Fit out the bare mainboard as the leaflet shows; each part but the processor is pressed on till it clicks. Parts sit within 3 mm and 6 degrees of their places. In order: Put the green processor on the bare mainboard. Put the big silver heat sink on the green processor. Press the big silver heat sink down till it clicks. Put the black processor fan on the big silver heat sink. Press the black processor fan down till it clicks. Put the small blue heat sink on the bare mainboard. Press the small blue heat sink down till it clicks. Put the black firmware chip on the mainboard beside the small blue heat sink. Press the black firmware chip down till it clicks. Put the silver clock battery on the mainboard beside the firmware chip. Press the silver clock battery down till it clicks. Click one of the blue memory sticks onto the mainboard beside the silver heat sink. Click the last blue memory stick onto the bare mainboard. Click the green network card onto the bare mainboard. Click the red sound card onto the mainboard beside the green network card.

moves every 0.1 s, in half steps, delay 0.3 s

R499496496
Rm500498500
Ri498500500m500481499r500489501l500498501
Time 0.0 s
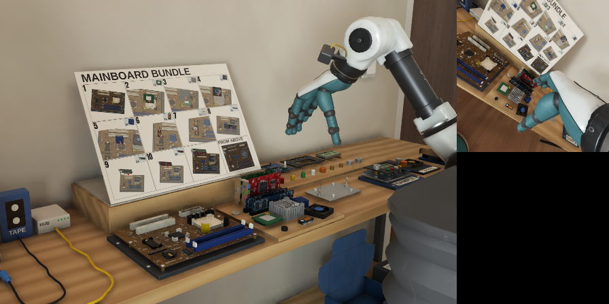C515 R543554498500600500433500574096t515488623i521606624m504606625r487607622l472604602e612561461

Ri496500500m500456485r500458494l502476507
Ri495500500m502444462r502436467l506446496
Ri496500500m502457456r503447447l507438468
Rm502480467r502475452l504460454
hold
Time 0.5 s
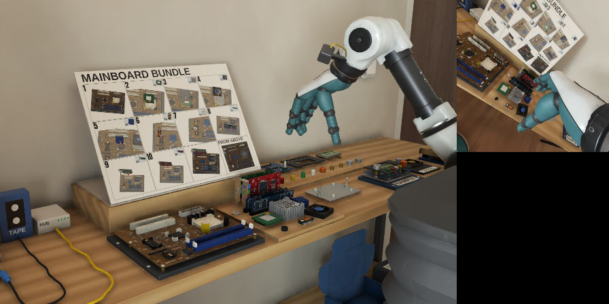C515 R543554497500600500433500574081t515488623i518606624m504563611r488565615l474579609e612561461

Rm500498493l501500485
Rm500500495r500500498l501500497
Rr500500499l501500498 B501505503
R501498497 B502518511
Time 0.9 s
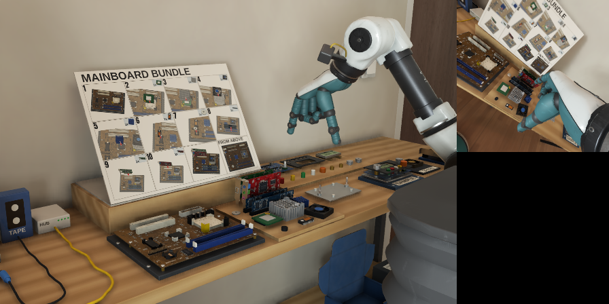C515 R543554497500600500433500574071t515488623i515605624m506543578r490540567l478539564e612561461

Rl500500498 B503534521
R488496490l500500498 B504545528
B505548530
B505543526
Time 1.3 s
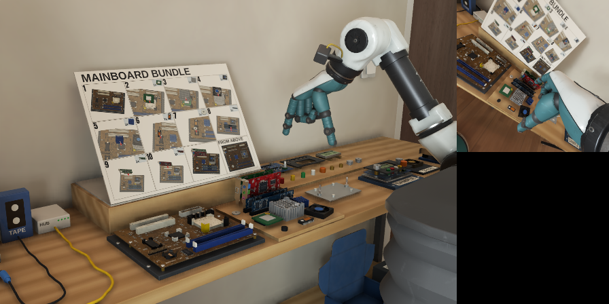C515 R535554493499600499431500572072t515488623i515605624m506543574r490540567l479539562e603561456

B503529518
hold
hold
hold
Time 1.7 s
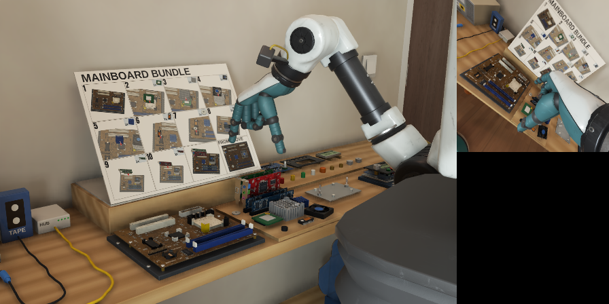C515 R508554474501600500425500566072t515488623i515605624m506543574r490540566l478539560e584561447

hold
hold
hold
hold
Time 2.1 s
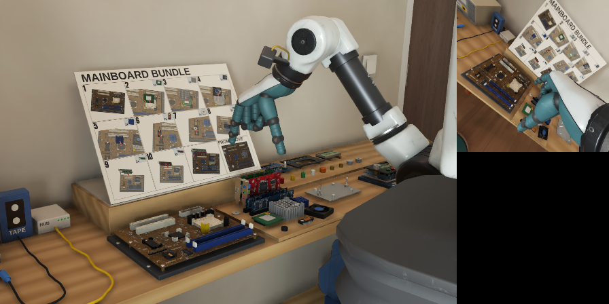C515 R512554477500600499425500566072t515488623i515605624m506543574r490540566l478539560e585561447

hold
hold
hold
hold
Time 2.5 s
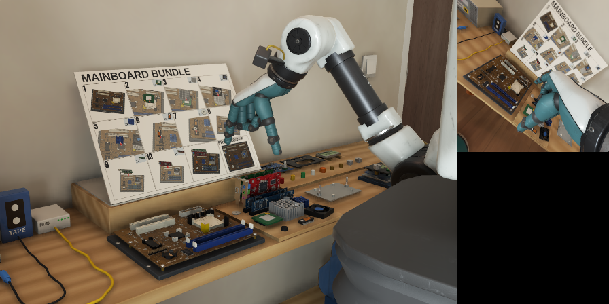C515 R510554475500600500425500566072t515488623i515605624m506543574r490540566l478539560e584561447

R480504492486508514500t500506502i500488502
R462514488468518530500t500512501i500483501
R450522490450530543500i500485501
R449522493440536551500t500511500i500489500
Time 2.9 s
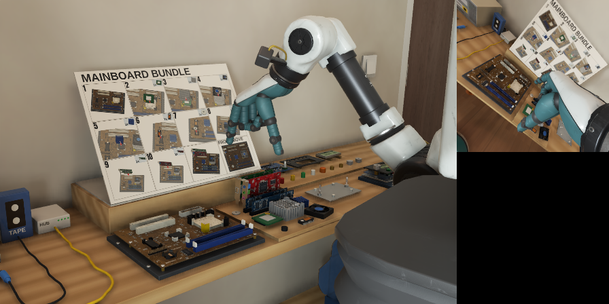C515 R509555476497600497426500568070t515488623i515603624m506543574r490540566l478539560e584561447

R450514497432538554500t500510500
R454506497428540553500t500506501i500493500r500500499l501500499
R462498501425540552500t501525498i502474496m500500498r500500497l501500497
R469494507425540550500t500503500i499500500m501500500r501500500l500500499
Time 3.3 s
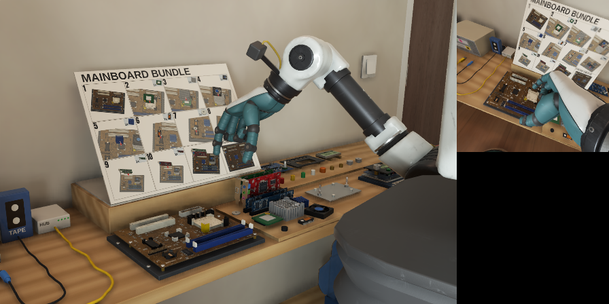C515 R498559473461585464442508581046t515503624i515585626m506543574r490540566l478539560e592562447

R478490514426540550500t499501499m500500501r500500501
R483486519426538550500t499492500l500500501
R492486524426538550500i500505500
R498486530424538548500
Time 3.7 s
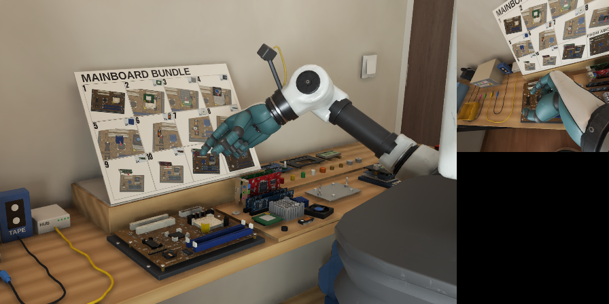C515 R490556474425540447459535584032t515514625i515578626m506543574r490540566l478539559e599564444

R506488534423538547500
R511490536423538547500
R516494539424538548500
R521496541424538548500
